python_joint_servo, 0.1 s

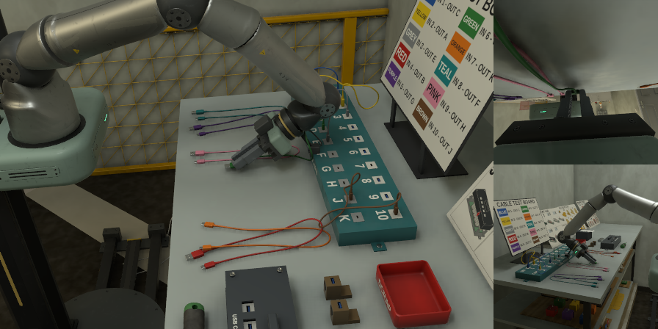R joints 23 65 26 82 -23 96 11, 453 -70 23, -82 -3 -57, 3 -100 1, 14. Torso joints 564. Camera 432 -1041 656, 3 83 -55, 100 -7 -5
arm.servo_j([0.398, 1.128, 0.459, 1.424, -0.408, 1.679, 0.194])
arm.gripper.move(0.014)
torso.move(0.564)

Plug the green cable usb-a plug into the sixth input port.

arm.servo_j([0.395, 1.060, 0.445, 1.452, -0.381, 1.671, 0.262])
arm.gripper.move(0.010)
